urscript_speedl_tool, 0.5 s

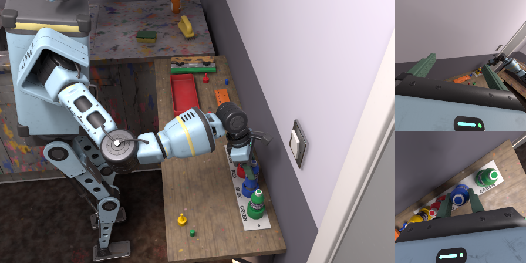R 168 886 795, 35 93 -9, -23 0 -97, 37. L -73 586 1530, 83 11 -55, -53 -13 -84, 110. Base. Camera 1898, 0 68 74, 100 0 0

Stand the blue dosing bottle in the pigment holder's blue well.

speedl(in_tool([-0.012, -0.001, 0.037, 0.00, 0.00, 0.00]), a=5) # right
rq_move(175) # right
speedl(in_tool([0.000, 0.000, 0.000, 0.00, 0.00, 0.00]), a=5) # left
rq_move(0) # left
set_base([0.000, 0.000, 0.000])
